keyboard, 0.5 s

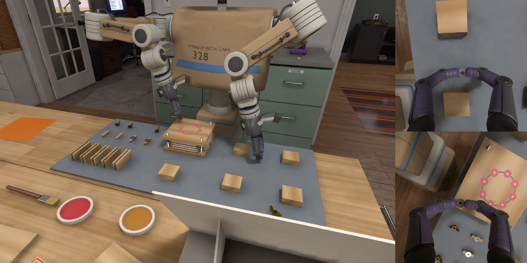R -61 402 806, 34 94 4, 12 0 -99, 12, tips 0 -16 130, 0 13 131. L 212 460 641, 33 94 -11, -31 0 -95, 11, tips 0 16 131, 0 -11 131. Base. Camera 482, 0 50 87, 100 0 0

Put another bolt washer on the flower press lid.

R> f3 x2 thumb 0 -2 2 index 0 4 2 L> a26 r45 w3 i7 e23 j4 x11
